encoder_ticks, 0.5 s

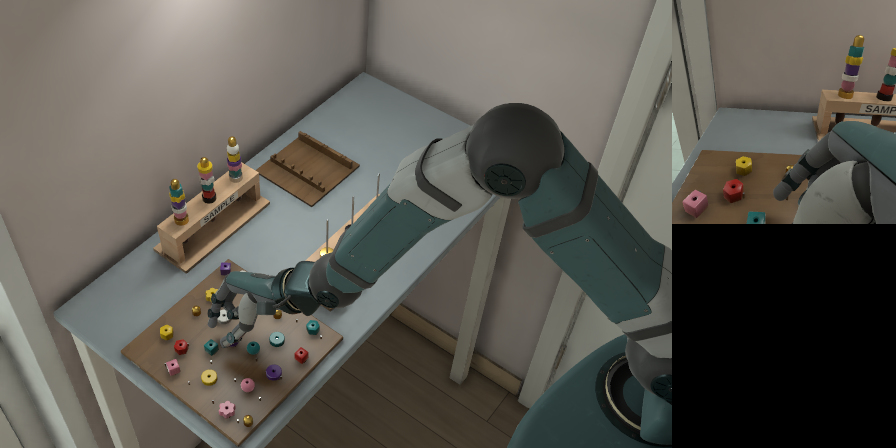R joints -30 38 116 -24 50, 566 328 48, 9 58 -81, 99 -15 0, 14, tips 15 26 124, 16 67 126, 6 43 74. Torso joints 581. Base. Camera -91 673 1090, 51 -44 -74, -64 -76 2
1711,2483,3362,1780,2622,14,15,26,124,16,67,126,6,43,74,581,0,0,2048

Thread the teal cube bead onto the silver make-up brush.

1697,2530,3330,1765,2623,14,15,26,124,15,67,126,6,43,74,581,0,0,2048
